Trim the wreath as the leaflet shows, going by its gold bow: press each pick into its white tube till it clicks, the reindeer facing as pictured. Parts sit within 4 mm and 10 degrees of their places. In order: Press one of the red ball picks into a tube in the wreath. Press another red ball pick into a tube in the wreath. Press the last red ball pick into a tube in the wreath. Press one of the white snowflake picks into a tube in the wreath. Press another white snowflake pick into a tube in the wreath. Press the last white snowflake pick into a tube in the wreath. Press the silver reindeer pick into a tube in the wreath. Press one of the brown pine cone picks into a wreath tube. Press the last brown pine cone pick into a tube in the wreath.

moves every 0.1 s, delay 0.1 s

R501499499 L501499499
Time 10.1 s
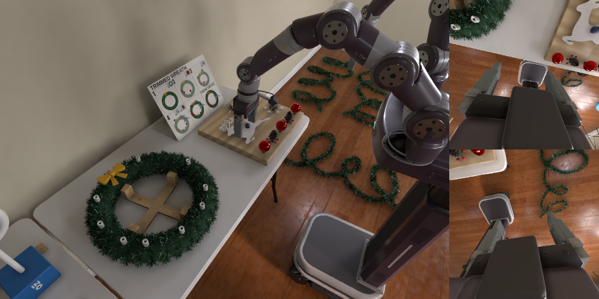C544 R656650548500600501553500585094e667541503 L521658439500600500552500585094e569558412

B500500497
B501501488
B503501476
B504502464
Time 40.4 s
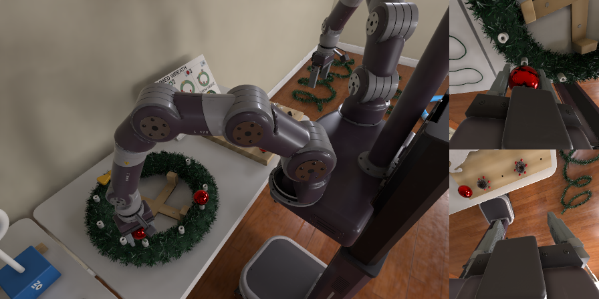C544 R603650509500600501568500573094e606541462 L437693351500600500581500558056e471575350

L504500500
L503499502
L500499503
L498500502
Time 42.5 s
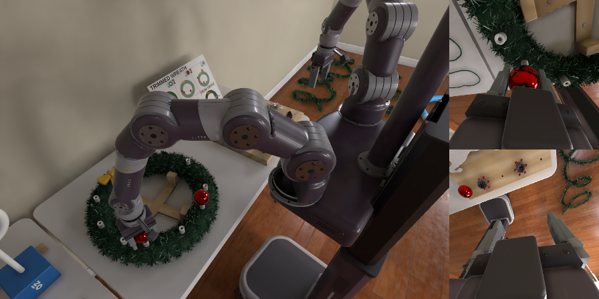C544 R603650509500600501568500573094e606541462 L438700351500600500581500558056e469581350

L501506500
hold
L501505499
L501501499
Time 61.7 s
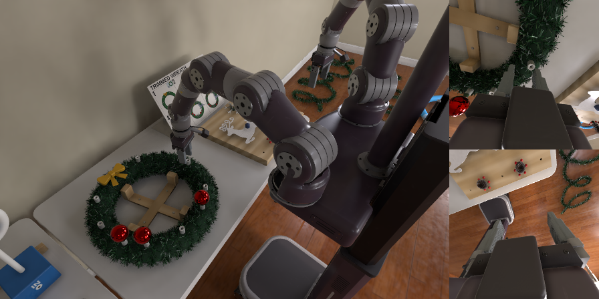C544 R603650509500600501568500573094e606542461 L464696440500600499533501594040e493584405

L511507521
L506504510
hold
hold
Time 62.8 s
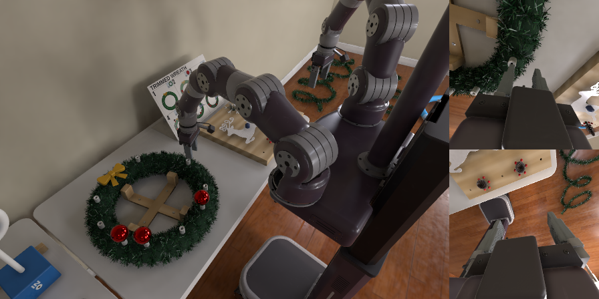C544 R603650509500600501568500573094e606542461 L468698448500600500532500595040e497590410

B502498497
B509492489
B519484477
B528476466
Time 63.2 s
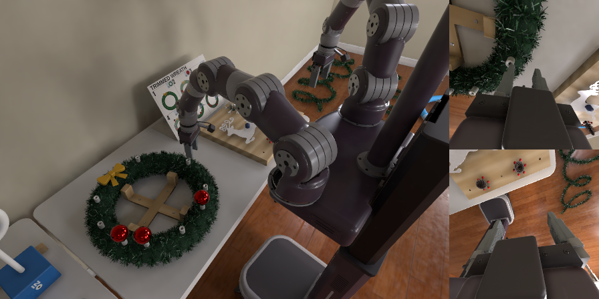C544 R605649509500600501569499572094e607542462 L469698450500600500534500594040e497590414

B536468455
B542461447
B546457441
L502499500 B548455439
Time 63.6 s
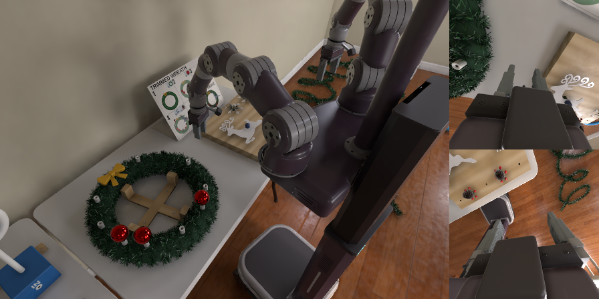C544 R620650526500600501577499563094e616542478 L477699484500600500545500589040e501590443

B548455439
B545458442
B541462447
B536468455
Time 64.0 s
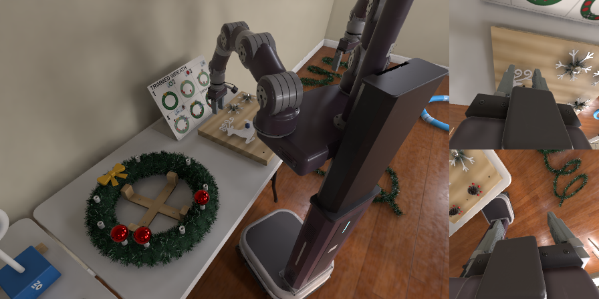C544 R645650545500600501587500549094e633542498 L498699529500600499560500580040e514590484

B528476465
B518484477
B508492489
hold
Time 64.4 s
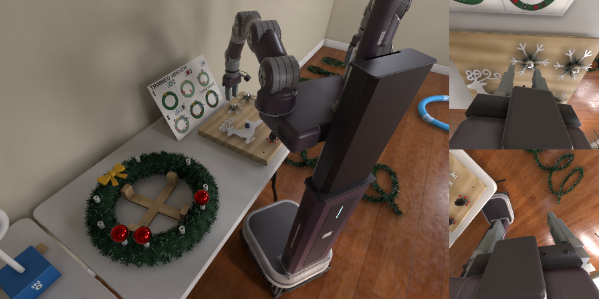C544 R662651555500600500592500539094e645542508 L514699554500600499568501573040e524590507

hold
hold
hold
hold
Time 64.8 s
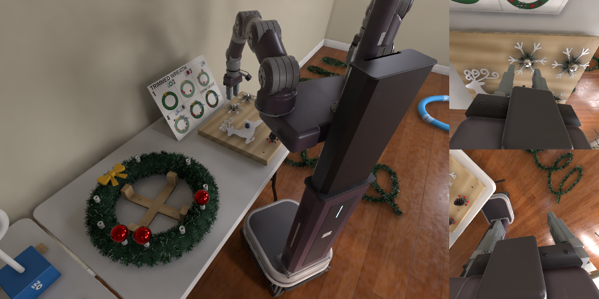C544 R663650553500600501592500539094e645542509 L514698553500600500568500573040e525590508

hold
hold
hold
hold
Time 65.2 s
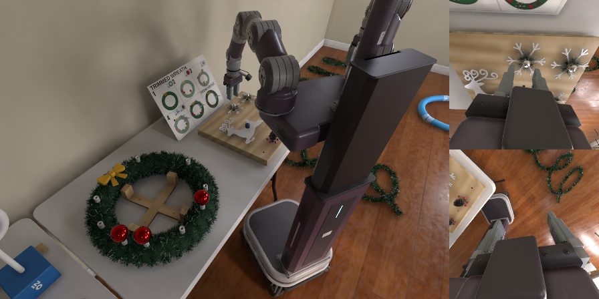C544 R663650554500600501592500539094e645542509 L514699554500600500568500573040e525590508

hold
L502510500
L504522500500501500500
L505530500500502500500
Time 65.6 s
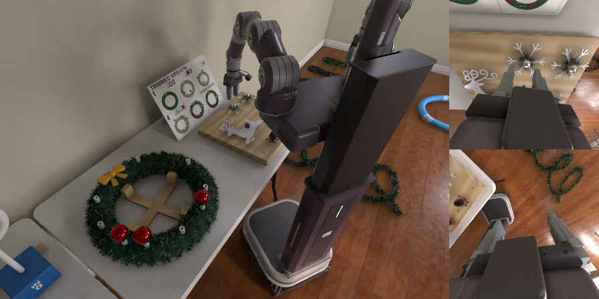C544 R663650554500600501592500539094e645542509 L514700554500600500568500573040e525592508

L504531500
L503525499
L501516499
L500507499
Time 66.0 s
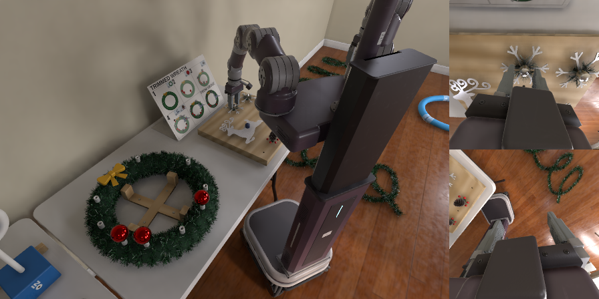C544 R663650554500600501592500539094e645542509 L516712555500600499570501572040e526603509

hold
hold
L500499499500501500460
hold
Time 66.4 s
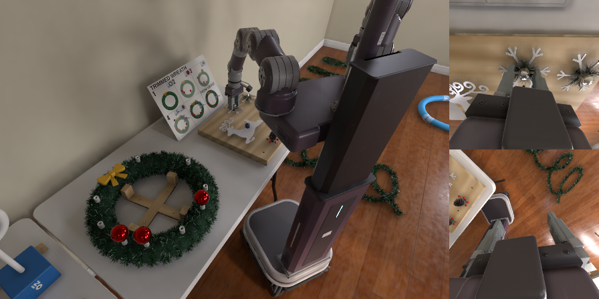C544 R663650554500600501592500539094e645542509 L516714555500600499570500572035e526605509

hold
hold
L499498499
L499493499
L500485499
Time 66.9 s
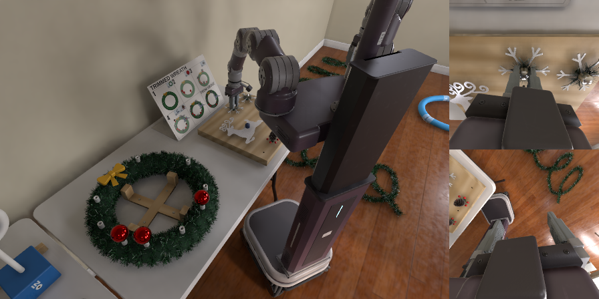C544 R663650554500600501592500539094e645542509 L516714555500600499570501571020e526605509

L500476499
L500470499
L499470499
L500474498
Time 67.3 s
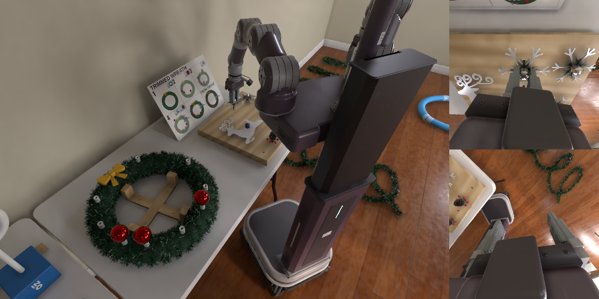C544 R663650554500600501592500539094e645542509 L516704555500600500570500571020e526597509

L500485498
L500494499
hold
hold
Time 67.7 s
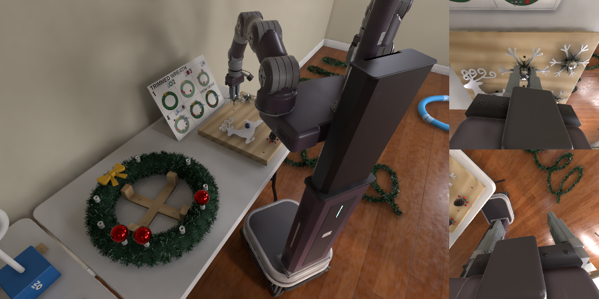C544 R663650554500600501592500539094e645542509 L516699555500600499570501571020e526591509

L495497489
L490495478
L483492464
L478491453
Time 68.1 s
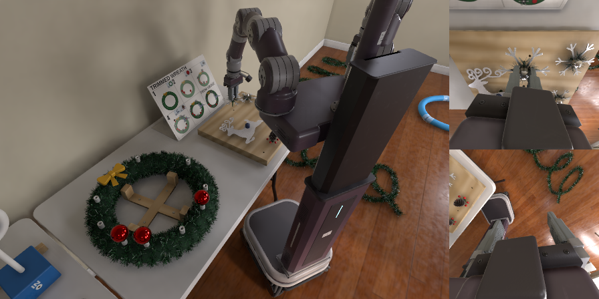C544 R663650554500600501592500539094e645542509 L514698549500600500570500571020e525587507

L476490447
L476490446
L476490446
L476491446
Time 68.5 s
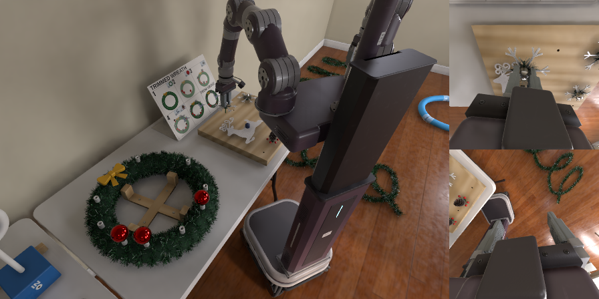C544 R663650554500600501592500539094e645542509 L503694528500600500570500571020e517576500

L476491446
L475492446
L475492446
L475492446
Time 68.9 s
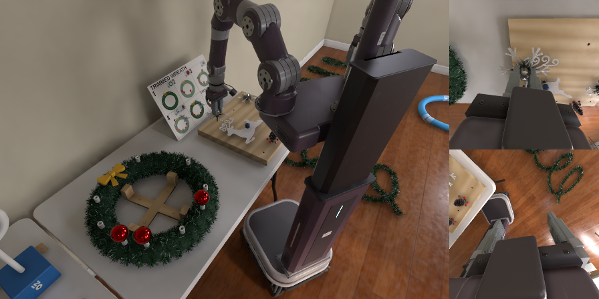C544 R663650554500600501592500539094e645542509 L491690504500600500570500571020e504567486

L476491446
L476491446
L475492446
L475492446
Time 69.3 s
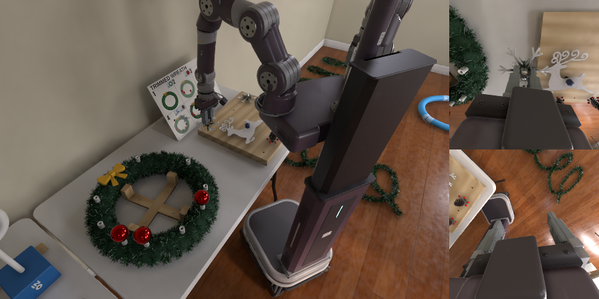C544 R663650554500600501592500539094e645542509 L482687484500600500570500571020e496563475

L475492446500500500500
L476492446
L479491445
L482491444
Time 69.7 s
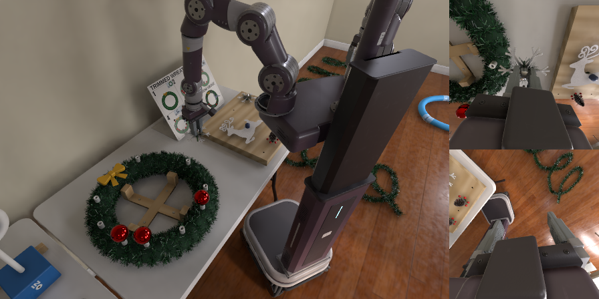C544 R662650554500600501592500539094e646542509 L472684462500600501570499571020e487560458

L486492442
L490492441
L494491441
L497491441
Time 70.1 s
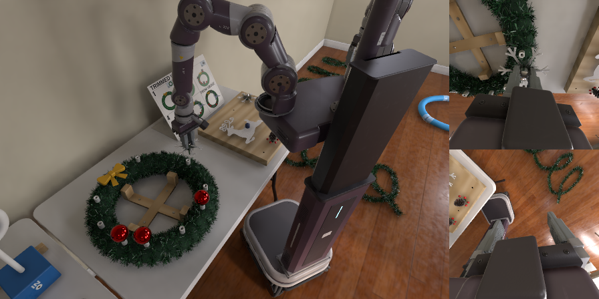C544 R662650554500600501592500539094e645542509 L466681439500600501570500571020e484557439

L500491440
L501492440
L501493440
L501494441
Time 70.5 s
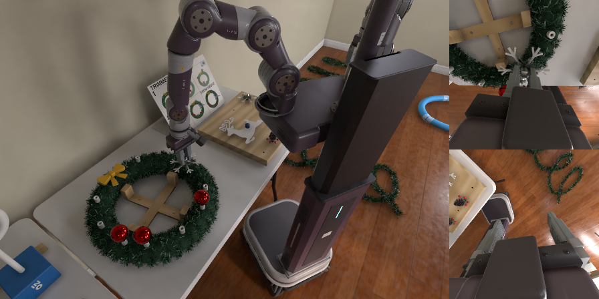C544 R663650554500600501592500539094e645542509 L465678414500600501570500571020e486554421

L501496440
L501498440
L501499440
L502500440
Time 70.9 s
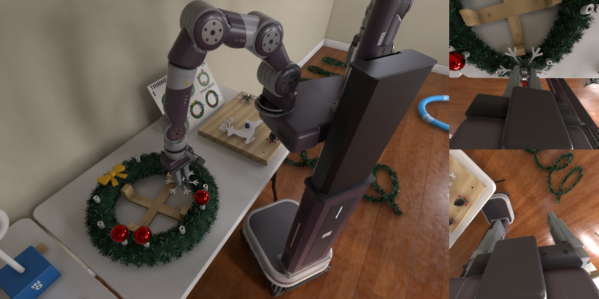C544 R663650554500600501592500539094e645542509 L465676390500600501570500571020e490555405

L501503443
L501507448
L501509461
L500509474
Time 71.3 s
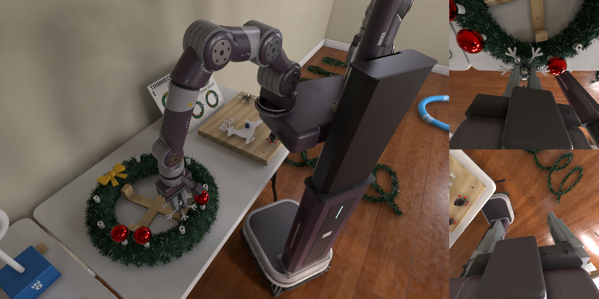C544 R663650554500600501592500539094e645542509 L465678368500600501570500571020e493561392

L500506488
hold
L500499500
hold
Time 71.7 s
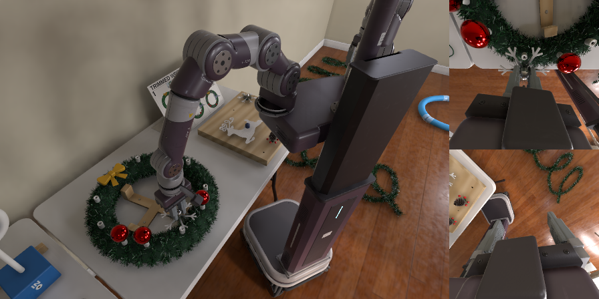C544 R662650554500600501592500539094e645542509 L465681363500600500570500571020e493565388

hold
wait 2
L501499501
hold
hold
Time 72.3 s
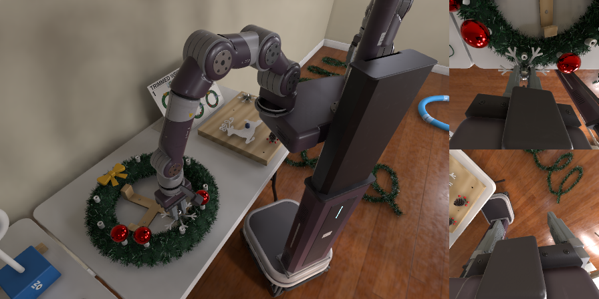C544 R662650554500600501592500539094e645542509 L465680363500600500570500571020e493564388

hold
L501508500
L502517500
L502519500
L500516500500500500500
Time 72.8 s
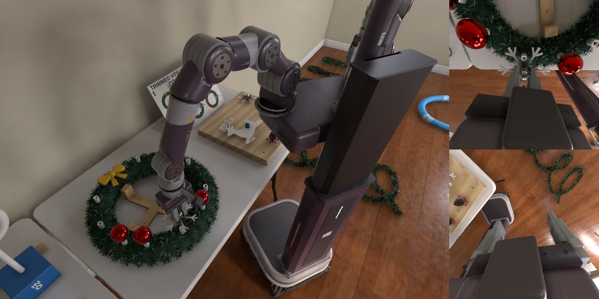C544 R663650554500600501592500539094e645542509 L466684363500600500570500571020e492567387

L499511501
L499508502
L500504500
L500502498
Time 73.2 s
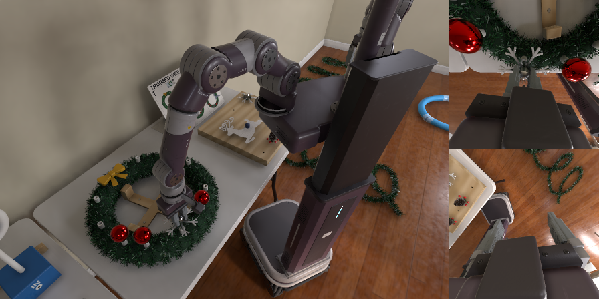C544 R662650554500600501592500539094e645542509 L465689363500600500570500571020e491572386

L502503498
L503502499
L503500502
L502499504
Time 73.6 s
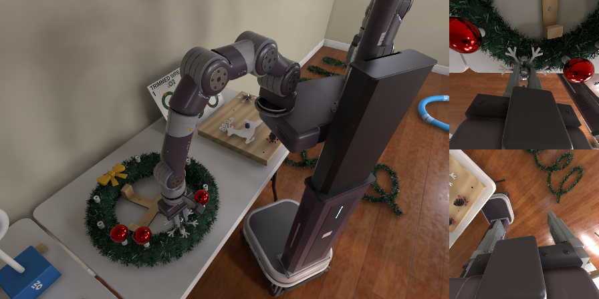C544 R662650554500600501592500539094e645542509 L466691362500600500570500571020e491572385

L500500504
L498500502
L498501500
L500502498
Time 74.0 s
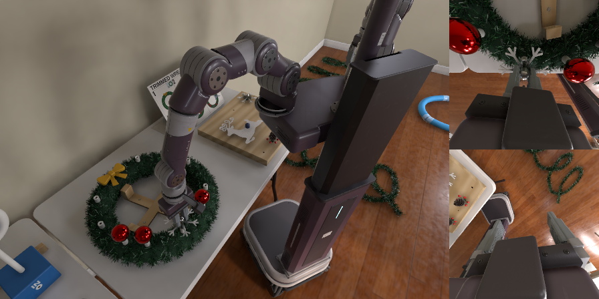C544 R663650554500600501592500539094e645542509 L466691363500600500570500571020e490573386

hold
hold
hold
L500506500
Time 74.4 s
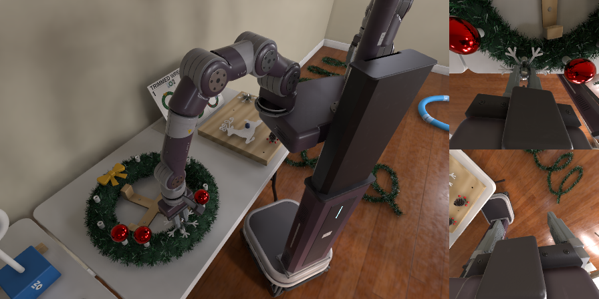C544 R662650554500600501592500539094e645542509 L466691363500600500570500571020e490573385

L500512500
L501513501
L501510501
L500507501
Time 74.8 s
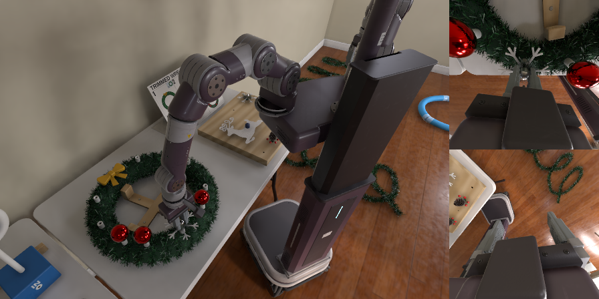C544 R662650554500600501592500539094e645542509 L466695363500600500570500571020e490577385

L501506501
hold
L501505500
L501502500
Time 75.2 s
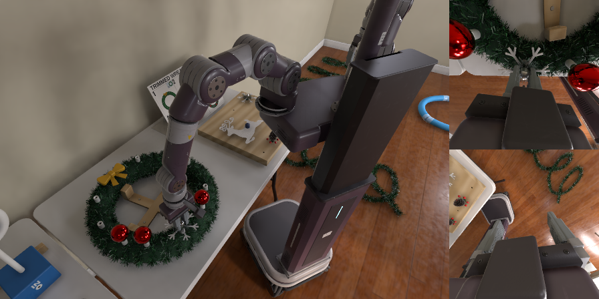C544 R663650554500600501592500539094e645542509 L466696363500600499570501571020e489578384

L501498500
L501495500
L501493500
hold
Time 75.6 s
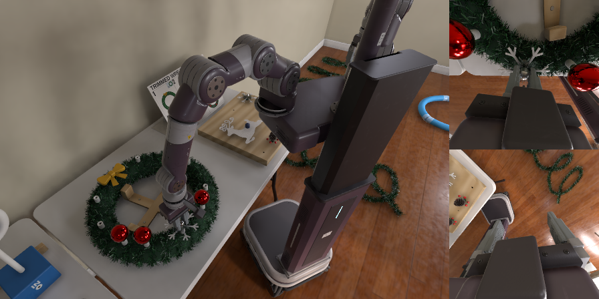C544 R662650554500600501592499539094e645542509 L466696363500600500570500571020e490577385

hold
hold
hold
L501501500
L501503500500500500514
